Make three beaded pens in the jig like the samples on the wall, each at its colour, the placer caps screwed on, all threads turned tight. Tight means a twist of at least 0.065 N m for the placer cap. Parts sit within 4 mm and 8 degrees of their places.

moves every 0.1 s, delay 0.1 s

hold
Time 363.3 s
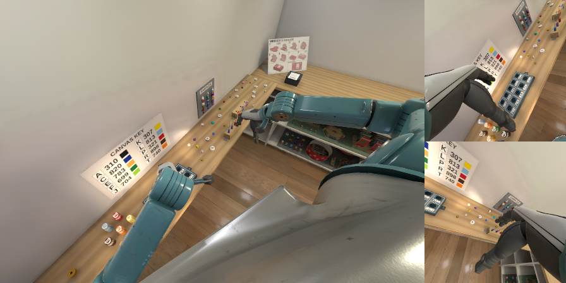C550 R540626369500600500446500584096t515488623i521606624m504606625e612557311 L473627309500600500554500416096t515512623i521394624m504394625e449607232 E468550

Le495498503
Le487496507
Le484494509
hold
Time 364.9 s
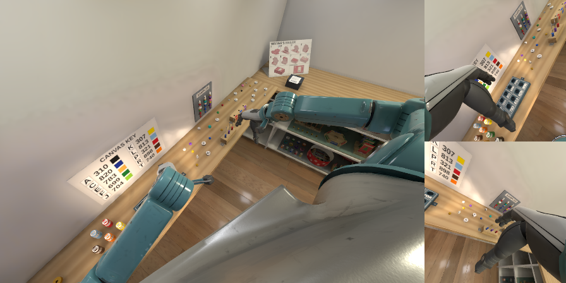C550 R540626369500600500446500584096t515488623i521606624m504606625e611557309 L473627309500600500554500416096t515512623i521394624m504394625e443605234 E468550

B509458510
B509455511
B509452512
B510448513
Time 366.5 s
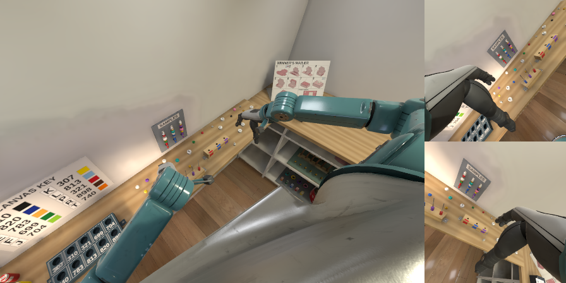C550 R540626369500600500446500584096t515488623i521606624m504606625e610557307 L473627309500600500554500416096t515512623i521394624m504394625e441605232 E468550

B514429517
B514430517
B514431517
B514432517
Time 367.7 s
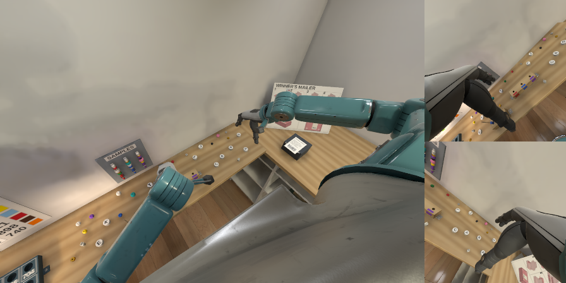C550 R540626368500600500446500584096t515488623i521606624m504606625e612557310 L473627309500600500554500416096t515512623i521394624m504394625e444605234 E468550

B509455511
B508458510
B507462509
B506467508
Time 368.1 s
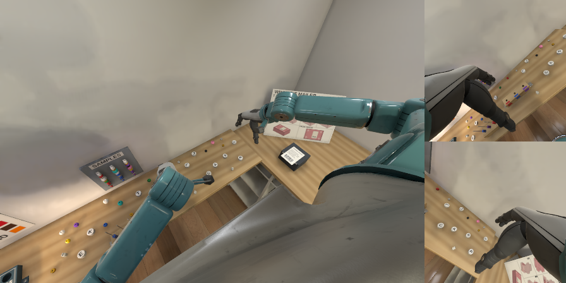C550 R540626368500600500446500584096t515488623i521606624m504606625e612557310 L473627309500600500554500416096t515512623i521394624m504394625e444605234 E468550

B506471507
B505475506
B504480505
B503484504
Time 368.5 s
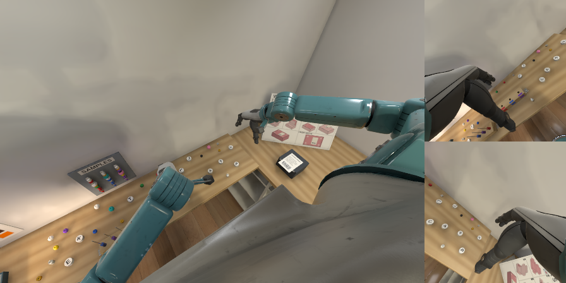C550 R540626368500600500446500584096t515488623i521606624m504606625e611557309 L473627309500600500554500416096t515512623i521394624m504394625e443605234 E468550

B502489503
B501493501
hold
hold
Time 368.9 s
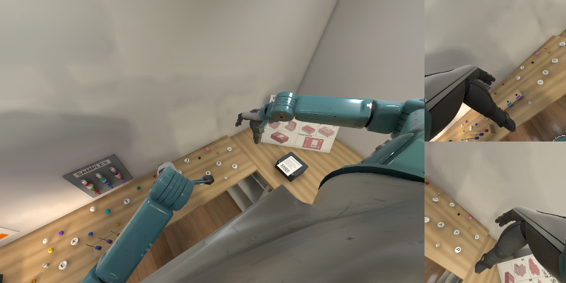C550 R540626368500600500446500584096t515488623i521606624m504606625e612557311 L473627309500600500554500416096t515512623i521394624m504394625e444605234 E468550

hold
hold
hold
hold
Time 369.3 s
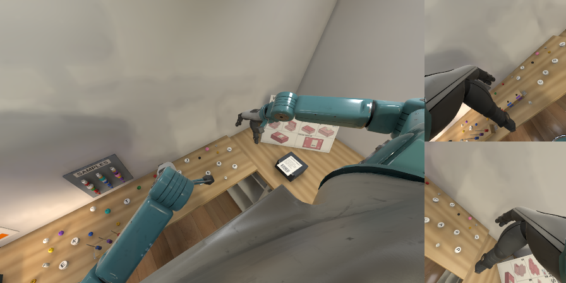C550 R540626369500600500446500584096t515488623i521606624m504606625e612557311 L473627309500600500554500416096t515512623i521394624m504394625e444605234 E468550

E510498
E535494
E567489
E593485
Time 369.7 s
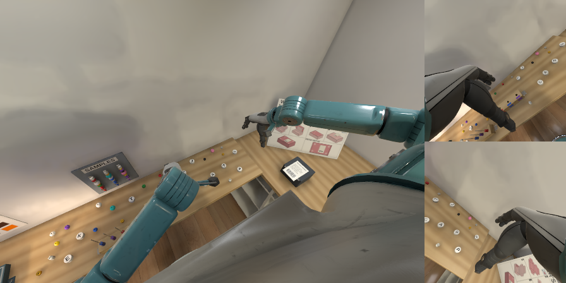C548 R564627360500600500462500592096t515488623i521606624m504606625e625558290 L488627313500600500538500408096t515512623i521394624m504394625e446606245 E478549

E601483
E589485
E560490
hold
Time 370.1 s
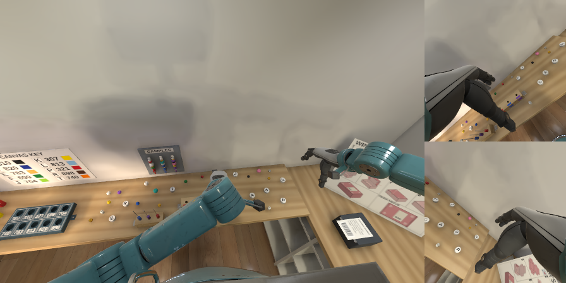C545 R605628330500600500497500600096t515488623i521606624m504606625e638559243 L518628313500600500503500400096t515512623i521394624m504394625e454607264 E499545

hold
hold
hold
hold
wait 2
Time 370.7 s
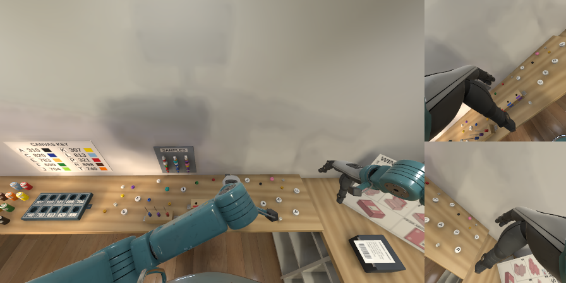C545 R608628327500600500499500600096t515488623i521606624m504606625e638559240 L520629313500600500501500400096t515512623i521394624m504394625e455607265 E500545

B507498500
B520493501
B532489501
B536487501
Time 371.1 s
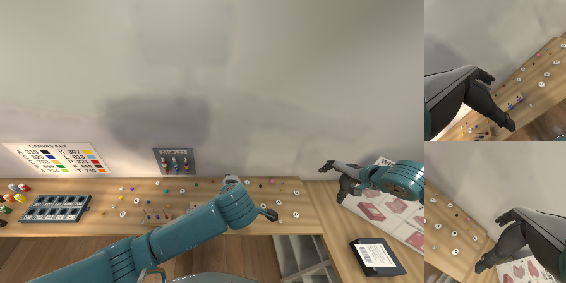C545 R608628328500600500499500600096t515488623i521606624m504606625e638559241 L520628313500600500501500400096t515512623i521394624m504394625e456607266 E500545

B529489501
B515494501
hold
hold
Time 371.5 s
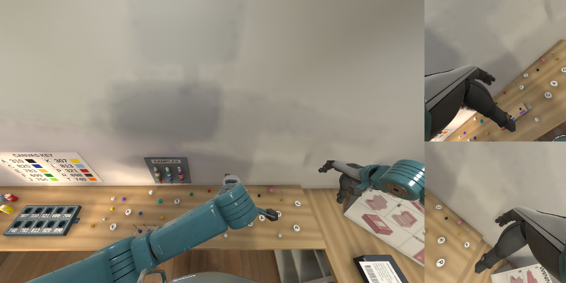C545 R608628327500600500499500600096t515488623i521606624m504606625e638559239 L519629313500600500501500400096t515512623i521394624m504394625e455607265 E500545

hold
hold
hold
hold
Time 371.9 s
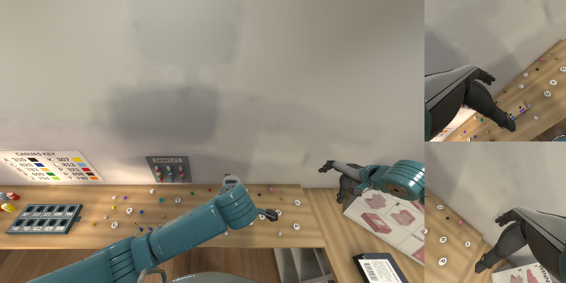C545 R608628327500600500499500600096t515488623i521606624m504606625e638559239 L520629313500600500501500400096t515512623i521394624m504394625e455607265 E500545

hold
hold
hold
hold
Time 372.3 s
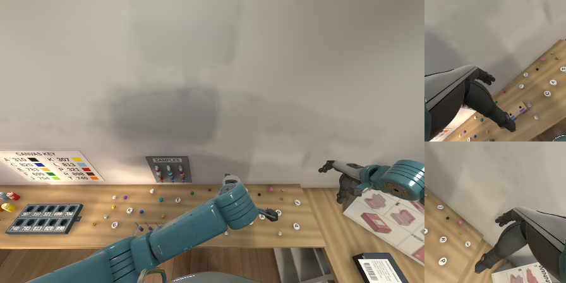C545 R608628327500600500499500600096t515488623i521606624m504606625e638559240 L520629313500600500501500400096t515512623i521394624m504394625e455607265 E500545

R500499500
R498496502500499500500
R497492505
R496488508499498500500
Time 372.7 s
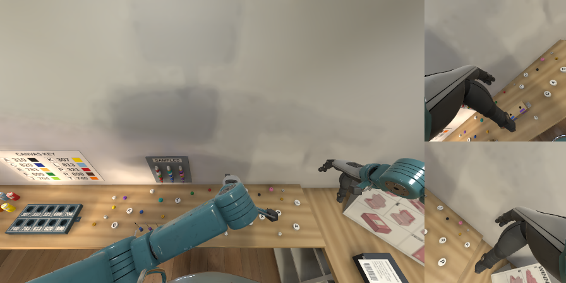C545 R607626328500600500498500600096t515488623i521606624m504606625e638559241 L520629313500600500501500400096t515512623i521394624m504394625e455607265 E500545

R494483510499496500500e500497508
R491478511500495501500e500495510
R489473512500494501500e500496510
R487470512499492501500e499497512
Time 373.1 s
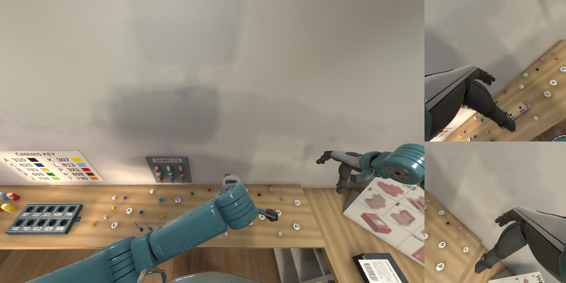C545 R603615334499600499490501599096t515488623i521606624m504606625e637558244 L520629313500600500501500400096t515512623i521394624m504394625e455607265 E500545

R486466511499490501500e499494514
R485463510499489501500e499493514
R484461507500488501500e499493513
R483460504500487501500e499491513
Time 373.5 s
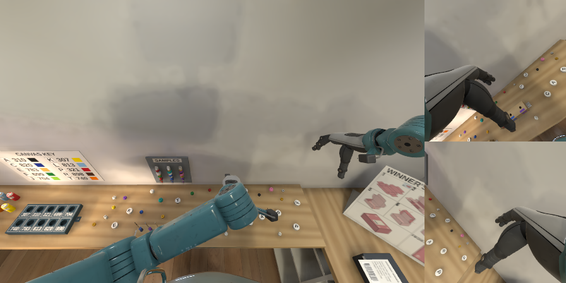C545 R596599337499600498473502596096t515488623i521606624m504606625e637555250 L520629313500600500501500400096t515512623i521394624m504394625e455607265 E500545

R483461502500486500500e499490513
R484462500501485500500e499490511
R486465498501486500500e499491509
R488468496501488500500e499490508
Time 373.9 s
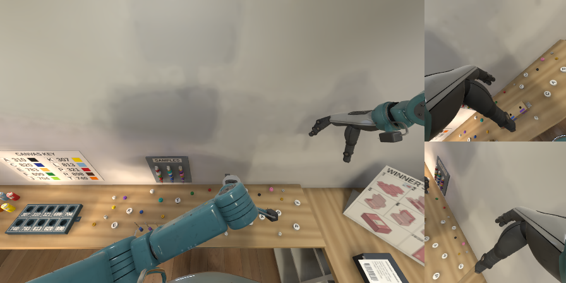C545 R590585337499600499455501589096t515488623i521606624m504606625e637551255 L520629313500600500501500400096t515512623i521394624m504394625e455607265 E500545

R489473495501489500500e499491507
R492478495501491500500e499492506
R494484496500493500500e499495505
R497491498500496500500e499498503
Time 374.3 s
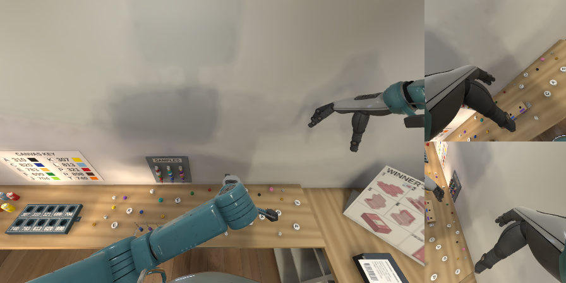C545 R586575335500600500443500582096t515488623i521606624m504606625e636548257 L520629313500600500501500400096t515512623i521394624m504394625e455607265 E500545

R499496499500498500500e500497501
Re500499500
hold
hold
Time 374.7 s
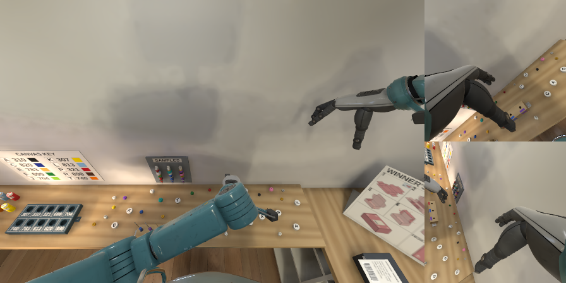C545 R586575335500600500442500581096t515488623i521606624m504606625e636548258 L520629313500600500501500400096t515512623i521394624m504394625e455607265 E500545

hold
L499501501
L495502503499502501500
L488504507498504502500e487499508
L480506512498506504500e479496513
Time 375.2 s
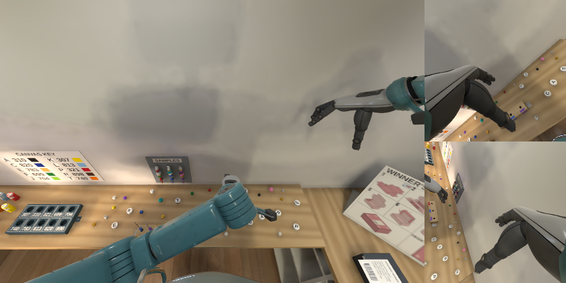C545 R586575335500600500442500581096t515488623i521606624m504606625e636548258 L518629314499600499499499400096t515512623i521394624m504394625e453607267 E500545

L473507517497508505500e472494516
L466506520496510505500e465490518
L459503523495511505500e458486520
L452498525495512504500e453481520
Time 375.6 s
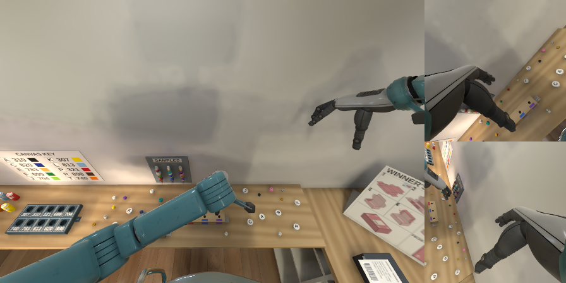C545 R586574335500600500442500581096t515488623i521606624m504606625e636548257 L505632321491599495486493401096t515512623i521394624m504394625e438602274 E500545

L447491526495512504500e449475519
L444483526495512503500e447469517
L442475524495511501500e446464513
L441467521496510500500e446460507
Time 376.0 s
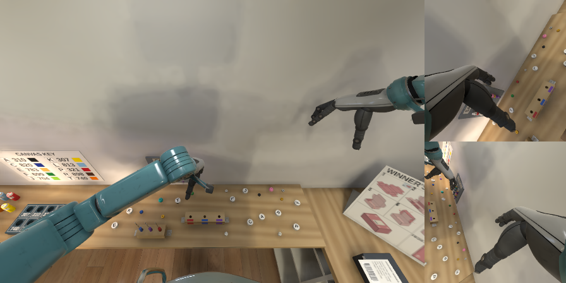C545 R586574335500600500442500581096t515488623i521606624m504606625e636548257 L482627331485598490469485406096t515512623i521394624m504394625e415590281 E500545

L442460517498510499500e447457501
R500500500 L446454512499509497500e450455495
L451450506500508495500e455456489
L456448502501507494500e460459483
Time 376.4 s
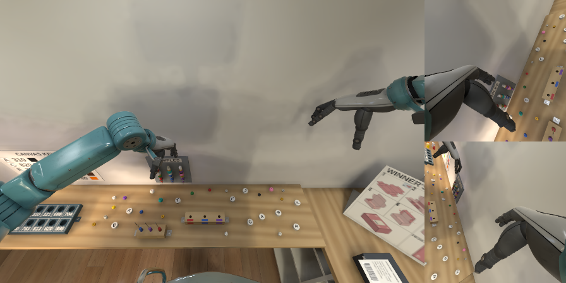C545 R586574335500600500442500581096t515488623i521606624m504606625e636548258 L457609338486599490456485412096t515512623i521394624m504394625e394571279 E500545

L462449498502506494500e466461481
L468451494503505494500e471463479
L474456492504505495500e477470478
L480462492504504495500e483477480
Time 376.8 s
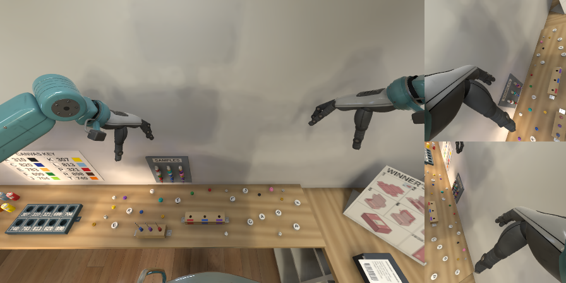C545 R586574335500600500442500581096t515488623i521606624m504606625e636548258 L442587337494600495447493416096t515512623i521394624m504394625e381555269 E500545

L485470493503503496500e487483483
L490478494502502497500e492487489
L494486496501501498500e494492491
hold
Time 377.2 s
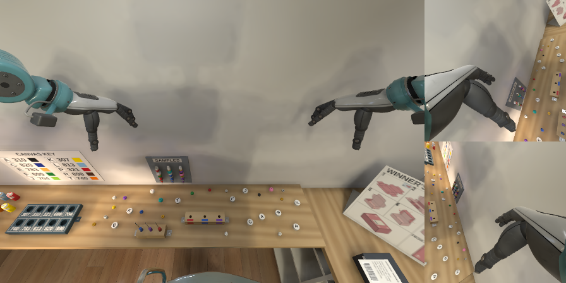C545 R586574335500600500442500581096t515488623i521606624m504606625e636548258 L436575334500600500443500418096t515512623i521394624m504394625e376549264 E500545

hold
hold
hold
hold
R500502500 L500502500
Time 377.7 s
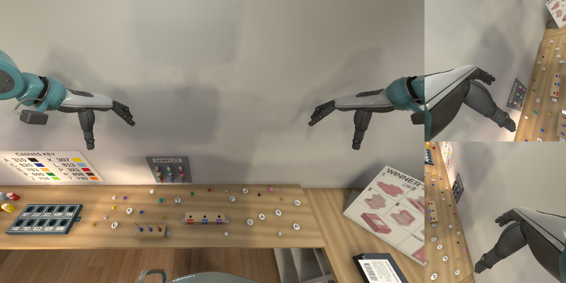C545 R586575335500600500442500581096t515488623i521606624m504606625e636548258 L436575334500600500443500418096t515512623i521394624m504394625e376549263 E500545

R500505500e500507500 L500505500e501508501
R500510500e500514501 L500510500e501515501
R500515500e499519502 L500515500e501520502
R500518501e500522501 L500518501e501523501
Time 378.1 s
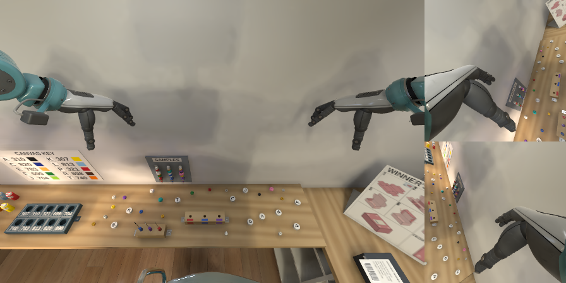C545 R586575335500600500442500581096t515488623i521606624m504606625e636549258 L436575333500600500443500418096t515512623i521394624m504394625e377551264 E500545

R500523500e500522500 L500523500e500523500
R500527500e500524499 L500527500e500525499
R500524500e500523500 L500524500e500524500
R499521500e500522501 L500521500e500523501
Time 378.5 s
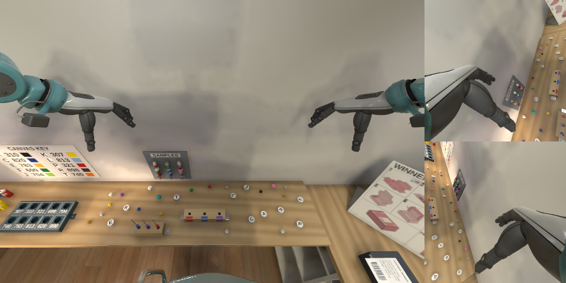C545 R586576334500600500442500581096t515488623i521606624m504606625e636550257 L436576333500600500443500418096t515512623i521394624m504394625e377553263 E500545

R499520500e500523501 L500521500e500524501
R500521500e500523501 L500521500e500523501
R500522500e500523501 L500521500e500523501
R500522500e500523501 L500522500e500523501
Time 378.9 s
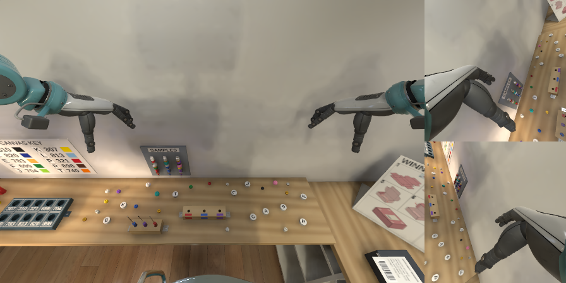C545 R586576333500600500442500581096t515488623i521606624m504606625e636552257 L436576332500600500443500418096t515512623i521394624m504394625e377554263 E500545

R500522500e500522501 L500522500e500523501
R500521500e500521501 L500521500e500523501
R500519500e500521501 L500520500e500522501
R500519500e500520501 L500519500e500520502
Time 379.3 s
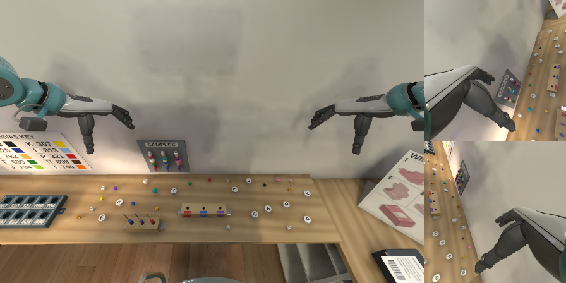C545 R586576332500600500442500581096t515488623i521606624m504606625e636552256 L436576331500600500443500418096t515512623i521394624m504394625e377555262 E500545

R500521500e501520501 L500520500e500521501
R500521500e501520501 L500520500e500521502
R500521500e501521501 L500521501e500522502
R500521500e501522501 L500522500e500522502
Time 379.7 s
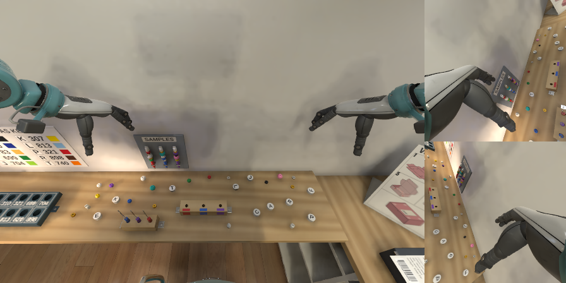C545 R586576331500600500442500581096t515488623i521606624m504606625e637551254 L436576330500600500443500418096t515512623i521394624m504394625e376554261 E500545

R500522500e501522501 L500523500e499523501
R500523500e501522501 L500523500e499524501
R500523500e501522501 L500523500e499524502
R500522500e501522501 L500522500e499524502
